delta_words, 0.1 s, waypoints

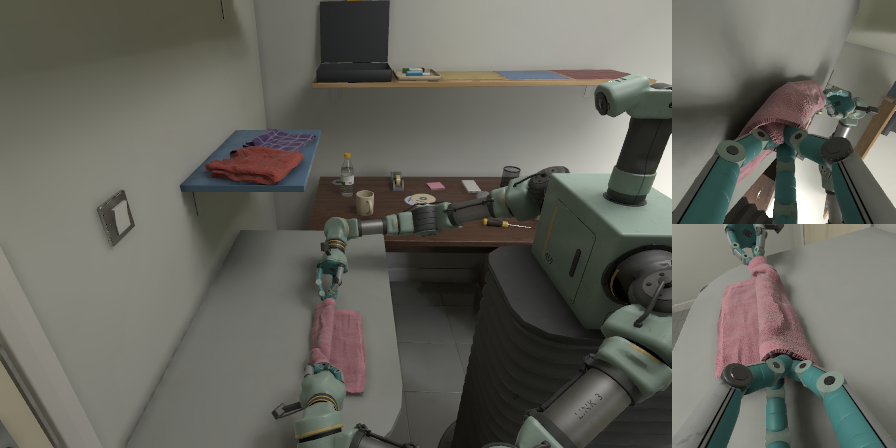R -36 713 870, -15 42 -89, -70 60 40, 0, tips 0 1 145, -3 10 147, -12 -4 147. L -40 712 607, -2 43 90, -73 -63 28, 0, tips 0 7 148, 5 -9 148, -7 -2 149. Base. Camera 1543, -1 48 88, 100 2 0

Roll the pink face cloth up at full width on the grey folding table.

R left 8 down 6 away 2 tipaway 2 cw 1 tipright 1 open 29t500516489i479476478m531493479 L left 7 down 7 tipnear 2 ccw 1 open 19t500481489i479518483m525512482 B500500500
